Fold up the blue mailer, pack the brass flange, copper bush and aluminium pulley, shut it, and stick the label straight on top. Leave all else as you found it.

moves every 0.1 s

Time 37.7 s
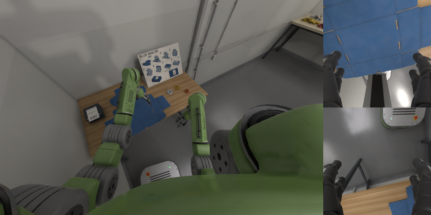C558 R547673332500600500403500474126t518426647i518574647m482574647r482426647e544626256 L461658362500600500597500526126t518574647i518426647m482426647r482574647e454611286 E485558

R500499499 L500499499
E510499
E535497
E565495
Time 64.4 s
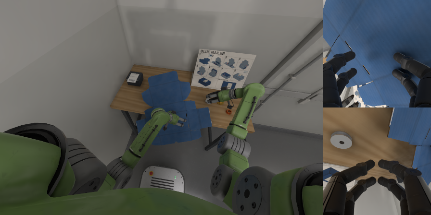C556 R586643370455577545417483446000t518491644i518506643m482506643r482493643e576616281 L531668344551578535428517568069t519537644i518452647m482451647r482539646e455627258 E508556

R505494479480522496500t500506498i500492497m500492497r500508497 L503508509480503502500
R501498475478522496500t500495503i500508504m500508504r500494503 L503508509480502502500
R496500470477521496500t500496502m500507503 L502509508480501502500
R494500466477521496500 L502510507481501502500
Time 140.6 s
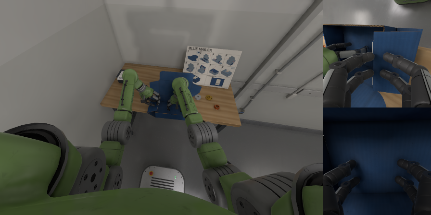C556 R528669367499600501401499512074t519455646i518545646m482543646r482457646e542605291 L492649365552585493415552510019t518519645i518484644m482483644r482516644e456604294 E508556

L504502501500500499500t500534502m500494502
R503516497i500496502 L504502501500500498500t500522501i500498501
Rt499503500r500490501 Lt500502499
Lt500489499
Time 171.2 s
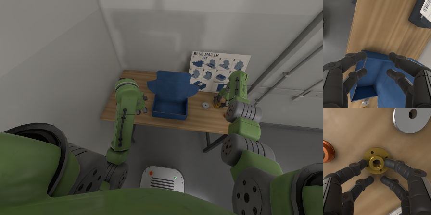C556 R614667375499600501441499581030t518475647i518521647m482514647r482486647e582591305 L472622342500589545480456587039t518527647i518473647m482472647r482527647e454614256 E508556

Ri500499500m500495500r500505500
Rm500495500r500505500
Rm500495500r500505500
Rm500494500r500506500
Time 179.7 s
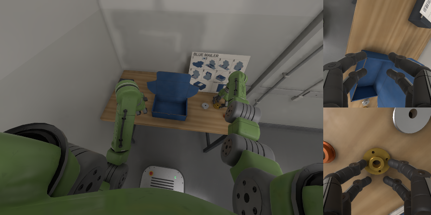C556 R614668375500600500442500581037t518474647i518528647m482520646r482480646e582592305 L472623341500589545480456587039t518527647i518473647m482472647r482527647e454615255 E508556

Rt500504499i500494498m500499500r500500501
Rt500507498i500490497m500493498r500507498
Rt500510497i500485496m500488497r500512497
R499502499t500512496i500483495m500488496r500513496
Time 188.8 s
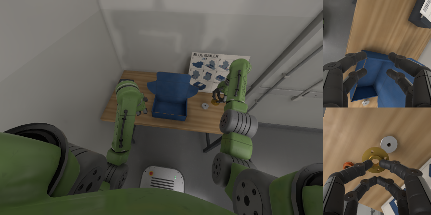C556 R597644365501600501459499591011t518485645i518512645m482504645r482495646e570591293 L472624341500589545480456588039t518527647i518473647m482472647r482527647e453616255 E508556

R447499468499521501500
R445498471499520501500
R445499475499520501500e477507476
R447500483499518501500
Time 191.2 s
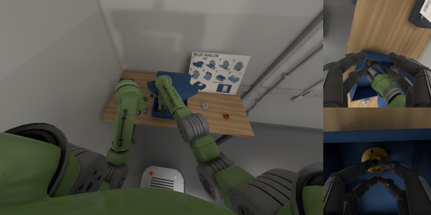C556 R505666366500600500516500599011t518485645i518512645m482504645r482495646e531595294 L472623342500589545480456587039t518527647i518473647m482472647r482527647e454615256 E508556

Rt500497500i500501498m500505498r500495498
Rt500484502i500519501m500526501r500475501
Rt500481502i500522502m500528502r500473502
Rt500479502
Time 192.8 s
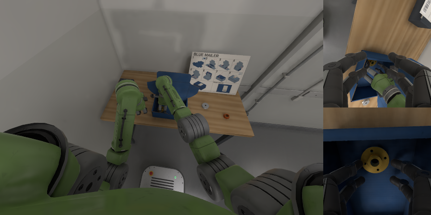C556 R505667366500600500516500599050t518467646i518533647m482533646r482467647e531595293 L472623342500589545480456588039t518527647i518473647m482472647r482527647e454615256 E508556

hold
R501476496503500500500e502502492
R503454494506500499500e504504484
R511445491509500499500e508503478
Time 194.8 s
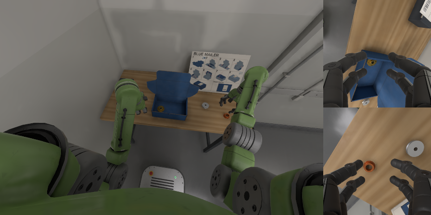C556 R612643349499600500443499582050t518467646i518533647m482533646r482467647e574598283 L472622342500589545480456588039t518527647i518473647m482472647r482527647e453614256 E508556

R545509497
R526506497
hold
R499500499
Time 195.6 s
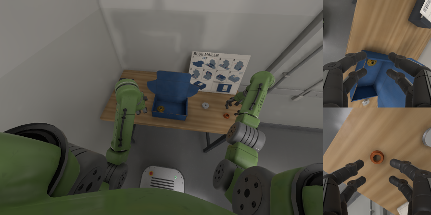C556 R621651349500600500442500581044t518469647i518530646m482530646r482470646e581600285 L472622342500589545480456588039t518527647i518473647m482472647r482527647e454614256 E508556

R498544500
R499540500m500501500
R499530499r500499500
R499521499
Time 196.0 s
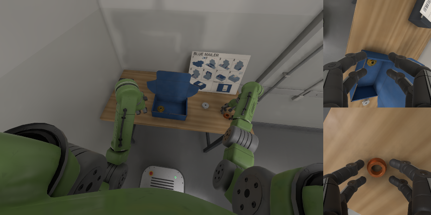C556 R621666349500600500442500581045t518469647i518531647m482531646r482470647e580608284 L472622342500589545480456588039t518527647i518473647m482472647r482527647e453614255 E508556

R499510499
hold
hold
Rt500503500i500497500m500498500r500503500
Rt500505500i500495500m500496500r500505500
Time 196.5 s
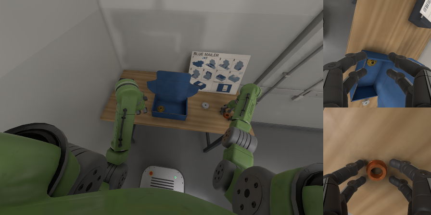C556 R621668349500600500442500581044t518470647i518530647m482531646r482470647e580609284 L472622342500589545480456588039t518527647i518473647m482472647r482527647e454614256 E508556

Rt500505500i500495500m500496500
Rt500505500i500495500m500496500r500505500
Rt500505500i500495500m500496500r500505500
Rt500505500i500495500m500496500r500505500
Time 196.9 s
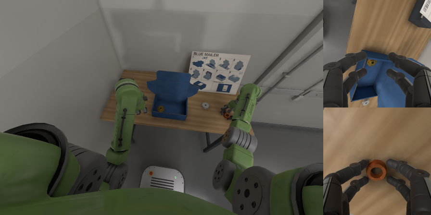C556 R621668349500600500442500581031t518477647i518524647m482526646r482476646e579609284 L472622342500589545480456588039t518527647i518473647m482472647r482527647e454614256 E508556

Rt500505500i500495500m500496500r500505500
Rt500505500i500495500m500496500r500505500
Rt500505500i500495500m500496500r500505500
Rt500505500i500495500m500496500r500505500
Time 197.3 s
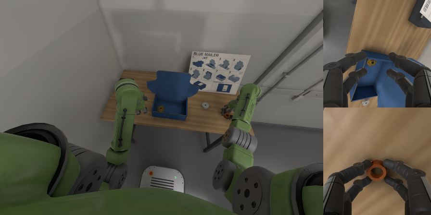C556 R621668349500600500442500581019t518483647i518518647m482521646r482482647e580609284 L472622342500589545480456588039t518527647i518473647m482472647r482527647e454614256 E508556

Rt500505500i500498500m500496500r500505500
Rt500499500i500500499m500496501r500499500
Rt500501499i500497499m500499500r500502499
Rt500508497i500487496m500490497r500512496
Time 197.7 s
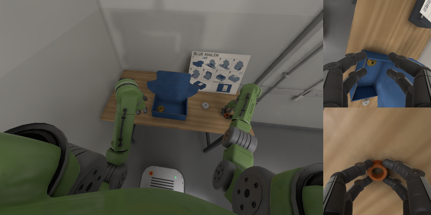C556 R621668349500600500442500581017t518484647i518518647m482519647r482482647e580609284 L472622342500589545480456588039t518527647i518473647m482472647r482527647e454614256 E508556

Rt500515494i500478491m500482492r500521491
Rt500516493i500475489m500478490r500525489
Rt500516493
Ri500474488m500477490
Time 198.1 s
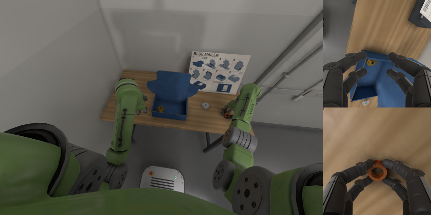C556 R621668349500600500442500581015t519487646i518518647m482518647r482483647e580609284 L472622342500589545480456588039t518527647i518473647m482472647r482527647e454614256 E508556

Ri500473488m500477489r500525488
Rt499516492i500473487r500526488
Ri500472487m500476489r500526487
Rt499517492m500476488r500527487
Ri500471486
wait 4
R498499500
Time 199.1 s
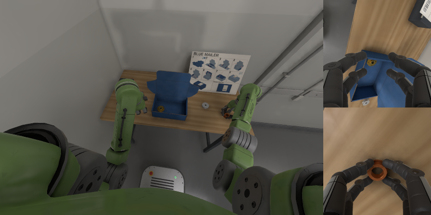C556 R621668349500600500442500581014t520487646i518518647m482517647r482483647e580609284 L472622342500589545480456588039t518527647i518473647m482472647r482527647e454614256 E508556

hold
hold
hold
R499491499
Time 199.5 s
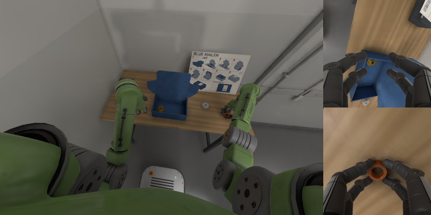C556 R621668349500600500442500581014t520487646i518518647m482517647r482483647e579609284 L472622342500589545480456588039t518527647i518473647m482472647r482527647e454614256 E508556

R498479499
R494461499
R489448499
R483448499
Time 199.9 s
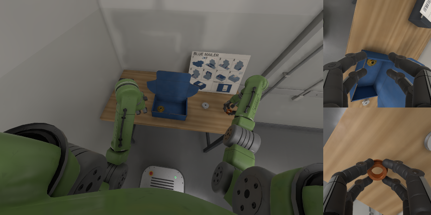C556 R618651349501600501442500581014t520487646i518518647m482517646r482484647e578604283 L472622342500589545480456588039t518527647i518473647m482472647r482527647e453614256 E508556

R477457500499503500500
R466475500499511501500
R455489500500519501500
R443497499500523501500
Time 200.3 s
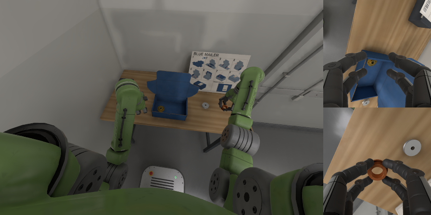C556 R602642350501600501458499591014t520487646i518518647m482517646r482484647e572598281 L472622342500589545480456588039t518527647i518473647m482472647r482527647e453614256 E508556

R432497500499524500500
R425498501499524500500e469496491
R423499503500524501500e471500494
R425499506500521501500e474501499
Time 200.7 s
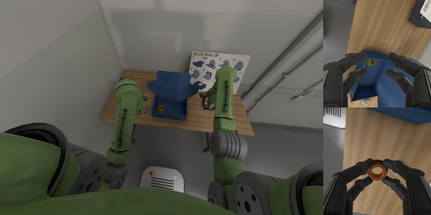C556 R572642351501600501491499600014t520487646i518518647m482517646r482483647e559597277 L472623342500589545480456588039t518527647i518473647m482472647r482527647e454614256 E508556

R428500509500517501500
R428500512500512501500
R426501514500508501500
R427501514500507501500
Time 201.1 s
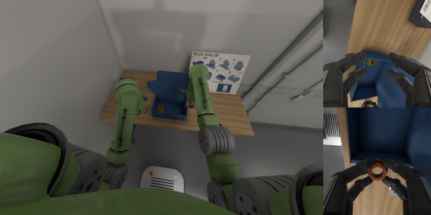C556 R542642357501600500507500600014t520487646i518518647m482517646r482483647e548594280 L472622342500589545480456587039t518527647i518473647m482472647r482527647e454614256 E508556

R431501514500506501500
R441502513501506501500e476495518
R453507510501506501500e480499515
R468524506
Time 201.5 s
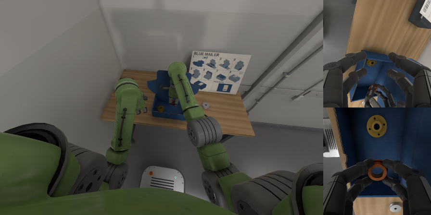C556 R520644362501600500515500599014t520487646i518518647m482517646r482483647e539591288 L472622342500589545480456587039t518527647i518473647m482472647r482527647e454614256 E508556

R481540503
R492547501
R499544500
R501534499
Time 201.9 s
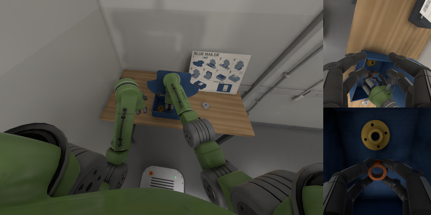C556 R516663363501600499516501599014t520487646i518518647m482517646r482483647e536598289 L472622342500589545480456587039t518527647i518473647m482472647r482527647e454613256 E508556

R501522499
R501511499
Ri500472486
Rt499508496i500481492m500485493r500517492
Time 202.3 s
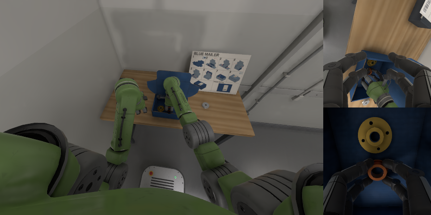C556 R516667363500600500516500599014t520487646i518518647m482517646r482483647e537601289 L472622342500589545480456587039t518527647i518473647m482472647r482527647e454614256 E508556

Rt499493500i500499498m500502499r500499498
Rt499482501i500512500m500514501r500486500
Rt499480501i500516500m500516501r500484500
Rt499486501
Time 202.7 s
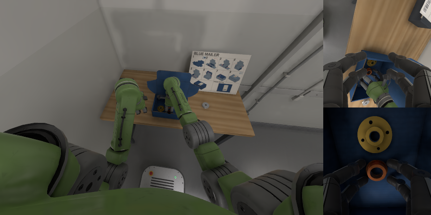C556 R516667363501600500516500599043t519469647i518528647m482529647r482471646e537601289 L472622342500589545480456588039t518527647i518473647m482472647r482527647e454613256 E508556

Rt499495500m500506500r500494500
Rt499500500i500502500m500502500
hold
Ri500499500
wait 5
R501499499
hold
hold
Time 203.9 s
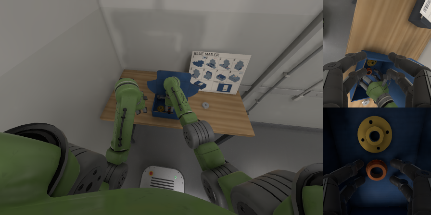C556 R516667363501600500516500599048t518468647i518532647m482532647r482468646e537601289 L472622342500589545480456588039t518527647i518473647m482472647r482527647e454613256 E508556

R501500498
R501496498
R501475497503500500500
R502453495505500499500
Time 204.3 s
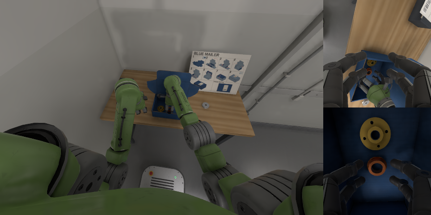C556 R517660363501600503515497599048t518468647i518532647m482532647r482468646e537600287 L472622342500589545480456588039t518527647i518473647m482472647r482527647e454613255 E508556

R510443492508500499500e506490481
R522446488509499499500t500498500i500503500m500503500r500497500e511495477
R543462483506495499500t500494500i500506500m500506500r500494500e519500475
R561478481501490499500e524507479 Le500499501
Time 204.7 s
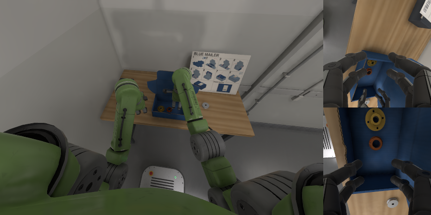C556 R529642358502599514510486599055t518464647i518536647m482536647r482464646e542599277 L472622342500589545480456588039t518527647i518473647m482472647r482527647e454614256 E508556

R574490481496484499500e527507489
R578496485492480499500e527499499
R575498492490480499500e525492510
R570499501491482498500
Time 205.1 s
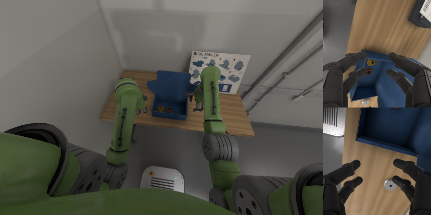C556 R560640353499600504483496599060t518462647i518538647m482538647r482462646e552599275 L472622342500589545480456587039t518527647i518473647m482472647r482527647e454613256 E508556

R568499521494489499500
R565499540497495499500
R552499543500493499500
R536502534501486499500
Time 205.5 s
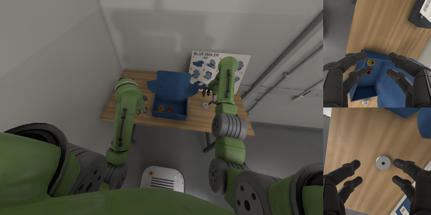C556 R584641367499600499471501596060t518462647i518538647m482538647r482462646e564593292 L472622342500589545480456587039t518527647i518473647m482472647r482527647e454613255 E508556

R520509520502476499500
R509514510502470499500
R502511503502478499500
hold
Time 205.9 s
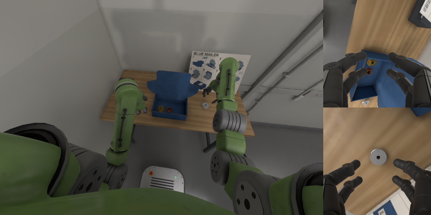C556 R588645371500600500442500581060t518462647i518538647m482538647r482462646e567595298 L472622341500589545480456587039t518527647i518473647m482472647r482527647e454613255 E508556

R499500499501498499500
hold
hold
R498520501t500502500i500498500m500498500r500502500e500499501 Le500497499
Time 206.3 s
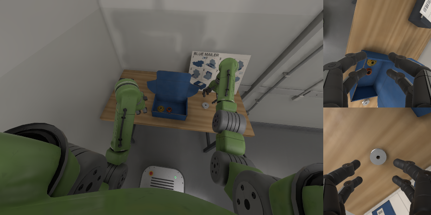C556 R588646372501600500441500581060t518462647i518538647m482538647r482462646e567596298 L472622342500589545480456588039t518527647i518473647m482472647r482527647e454614255 E508556

R497539502t500504499i500494499m500494499r500506499
R497546501t500502500i500498500m500498500r500502500
R498541500
R499531500
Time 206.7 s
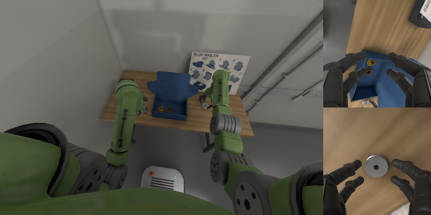C556 R587665372500600499441501581055t518464647i518535647m482535647r482465646e567602298 L472624342500589545480456588039t518527647i518473647m482472647r482527647e453614255 E508556

R500521499i500501500
R500510499
hold
hold
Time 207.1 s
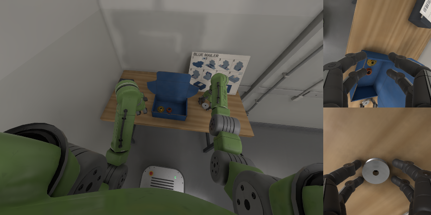C556 R587669372500600500441500581055t518464647i518536647m482535647r482465646e567604298 L472623342500589545480456587039t518527647i518473647m482472647r482527647e453614255 E508556

Rt500503500i500497500m500497500r500503500
Rt500505500i500495500m500495500r500505500
Rt500505500i500495500m500495500
Rt500505500i500495500m500495500r500505500
Rt500505500i500495500m500495500r500505500
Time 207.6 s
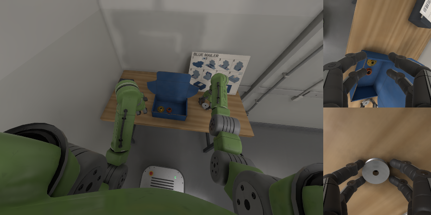C556 R587669372500600500441500581045t518470647i518531647m482530647r482469646e567604298 L472623342500589545480456588039t518527647i518473647m482472647r482527647e453614255 E508556

Rt500506500i500495500m500495500r500505500
Rt500505500i500495500m500495500r500505500
Rt500501500i500495500m500499500r500505500
Rt500504499i500495499m500494499r500505499
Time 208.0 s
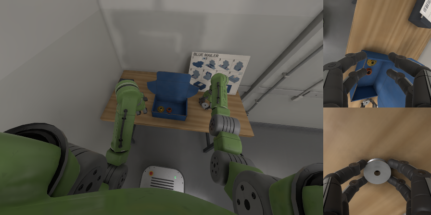C556 R587669372500600500441500581037t518474647i518527647m482527647r482473647e567604298 L472623342500589545480456588039t518527647i518473647m482472647r482527647e453614255 E508556

Rt500512496i500485495m500484495r500515495
Rt500519493i500476491m500474490r500524491
Rt500519493i500473490m500473489r500526490
Rm500474490
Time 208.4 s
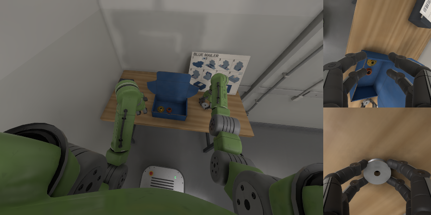C556 R587670372500600500441500581032t519477646i518525646m482524646r482475646e567604297 L472623342500589545480456588039t518527647i518473647m482472647r482527647e453614255 E508556

Rm500475491
hold
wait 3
R500490499
R500478498
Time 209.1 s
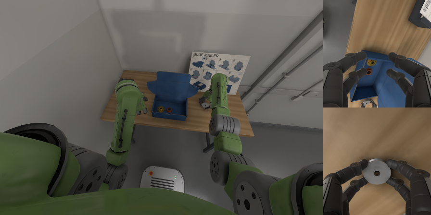C556 R587668372501600500441500581030t519478646i518524646m482523646r482475646e567604297 L472623342500589545480456588039t518527647i518473647m482472647r482527647e453614255 E508556

R499460498
R499447498
R499448498500503500500
R499458497499507500500
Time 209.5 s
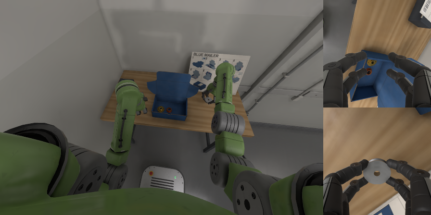C556 R587650372501600501442500582030t519478646i518524646m482523646r482475646e566596297 L472623342500589545480456588039t518527647i518473647m482472647r482527647e453614255 E508556

R499475495499515501500
R499488494500523501500
R496497489500526500500t499515495r501526490
R490497483500525500500
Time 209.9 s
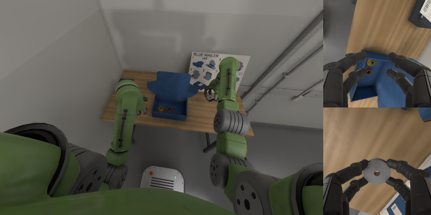C556 R587643370500600501464499593030t519478645i518524646m482523646r482475646e566592295 L472623342500589545480456588039t518527647i518473647m482472647r482527647e453614255 E508556

R472498467499521500500
R454499455499518501500
R444499460499516500500t499516494i501475490m501477491r501525490
R441499476499514500500
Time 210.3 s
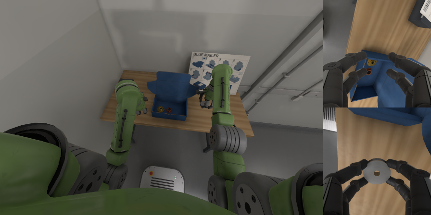C556 R570643355501600501496499600031t519477646i518524646m482524646r482475646e557594280 L472623342500589545480456588039t518527647i518473647m482472647r482527647e453614255 E508556

R436501496499512501500
R431503512499510501500
R435505518499509501500
R444508516500508501500
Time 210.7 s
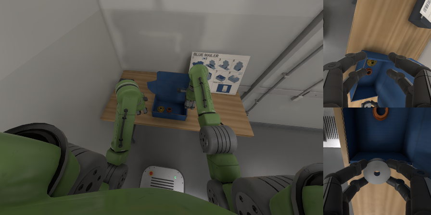C556 R543644358501600500512500599032t519476646i518524646m482524646r482475646e548591282 L472624342500589545480456588039t518527647i518473647m482472647r482527647e454614255 E508556

R462524509
R478541503501501501500
R491547500i501475491m501476492r501525491
R498543500i501475491m501476492r501525491
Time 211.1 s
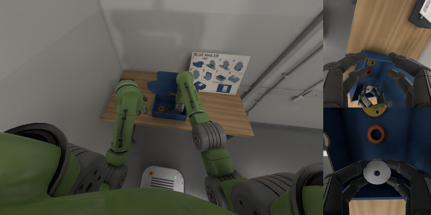C556 R533658361501600500517500599032t519476646i518524646m482524646r482475646e544597285 L472623342500589545480456587039t518527647i518473647m482472647r482527647e454614255 E508556

R501533500i501475490m501476491r501525490
R501522500i501475490m501475491r501525490
R500511499i501475490m501475491r501525490
Rt499513496i501481494m501481494r501519494
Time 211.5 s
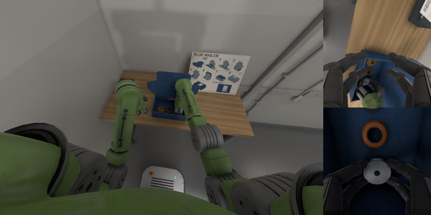C556 R532669361500600500516500599032t519477646i518524646m482524646r482475646e544601284 L472624342500589545480456588039t518527647i518473647m482472647r482527647e454614255 E508556

Rt500504499i500493499m500493499r500507499
Rt500499500i500501500m500501500r500499500
Rt500499500i500501500m500501500r500499500e499518502
Rt500499500i500501500m500502500r500499500e499518502
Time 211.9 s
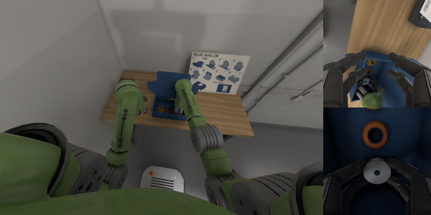C556 R532669361500600500516500599036t519474647i518526647m482526647r482473646e544601284 L472623342500589545480456587039t518527647i518473647m482472647r482527647e454614255 E508556

Rt500498500i500502500m500502500r500498500e499518502
Rt499494500i500505500m500505500r500495500e499518502
Rt499488500i500512500m500511500r500488500e499518502
Rt499491500i500509500m500509500r500491500e499518502
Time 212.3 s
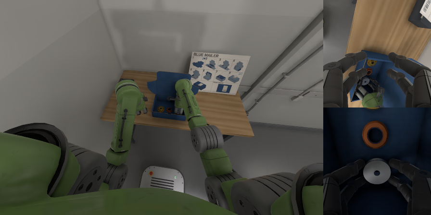C556 R532669361500600500516500599048t519468647i518532647m482531647r482468646e544601284 L472623342500589545480456588039t518527647i518473647m482472647r482527647e454614255 E508556

Rr500495500e499517502
Ri500501500m500502500e499517502
Re499517502
Re499517502
Re499517502
Re499517502
Re499517502
Re499517502
Re499517502
Re499517502
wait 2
R501474498502500500500
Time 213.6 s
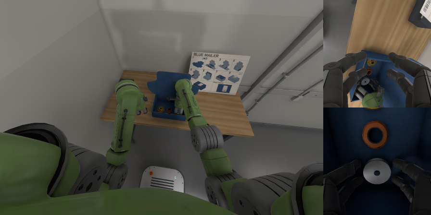C556 R532669361500600500516500599058t518463647i518537647m482537647r482463646e544601284 L472623342500589545480456588039t518527647i518473647m482472647r482527647e454614255 E508556

R502451496505499499500t500503500i500497500m500497500r500503500
R503447494506492498500t500507500i500495500m500495500r500505500 L500499498
R504459491505483496500t500505500i500495500m500495500e500497487 Le500499501
R508470487504468493500t500505500i500495500m500495500r500505500
